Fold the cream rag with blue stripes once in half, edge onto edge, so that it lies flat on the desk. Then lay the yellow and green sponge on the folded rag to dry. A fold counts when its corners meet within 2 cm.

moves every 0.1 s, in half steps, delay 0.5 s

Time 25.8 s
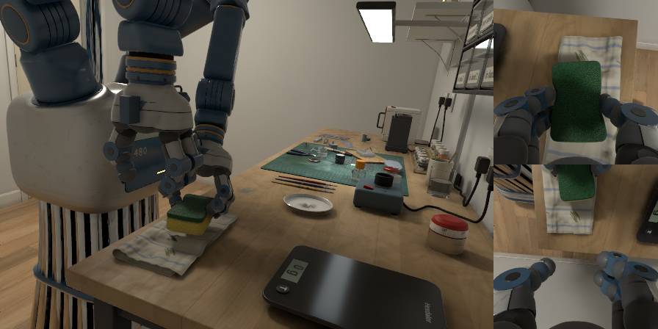C514 R474530351500600500594500465050t500462616i515536617m485535617e432421386 L484556387493585447402505521048t500536616i515466617m485465617e487450464

Lt500498500i500501500m500502500
Lt500506501i500493501m500494501
Lt500515501i500484501m500486501
Lt500517500i500483500m500484500
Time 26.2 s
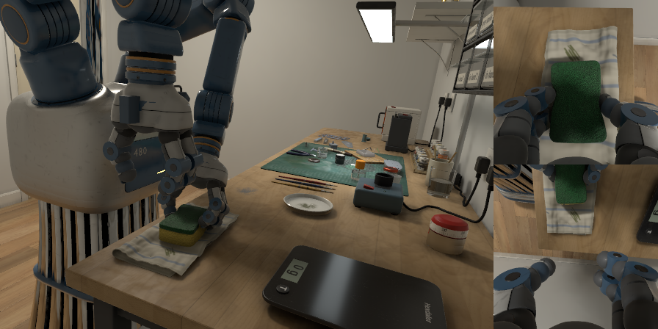C514 R474530351500600500594500465050t500462616i515536617m485535617e432421386 L482560386490584447403505525048t500536616i515466617m485465617e489454463

Lt500515499i500486499m500486499
Lt500508499i500492499m500492499
Lt500503499
Lm500499500
hold
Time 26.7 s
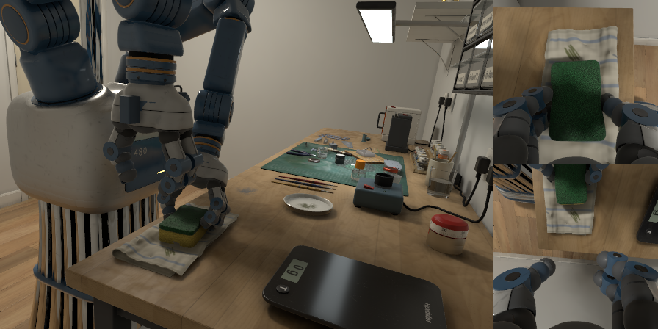C514 R474530351500600500594500465050t500462616i515536617m485535617e432421386 L482560386490584447403504525060t500542617i515460618m485459618e489454463

hold
hold
hold
L498498501
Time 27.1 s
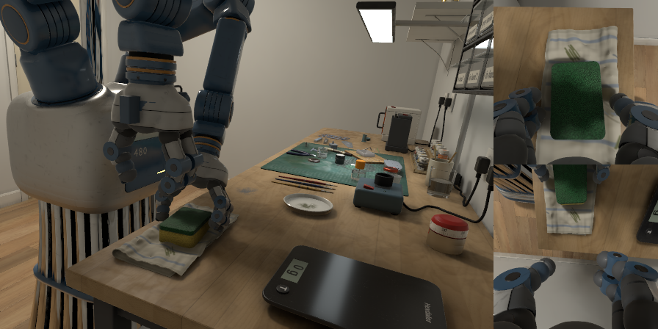C514 R474530351500600500594500465050t500462616i515536617m485535617e432421386 L483560386490584447403504525085t500555615i515447617m485447618e489454463

L498496501
L499480503
L501458506
L504438518
L509424531
L513422545e518446567
L517430556
L519438560
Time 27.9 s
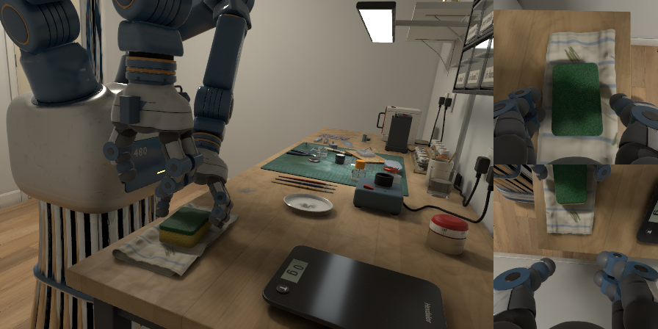C514 R474530351500600500594500465050t500462616i515536617m485535617e432421386 L482557387490584447403504525085t500555615i515447617m485447618e488452464

L517446556
L513458545
L509470531
L504482518
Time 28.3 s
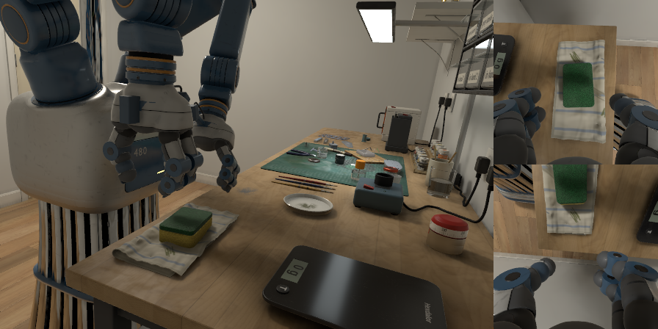C514 R474530351500600500594500465050t500462616i515536617m485535617e432421386 L485541395491584447403505525085t500555615i515447617m485447618e490440474

hold
hold
hold
hold
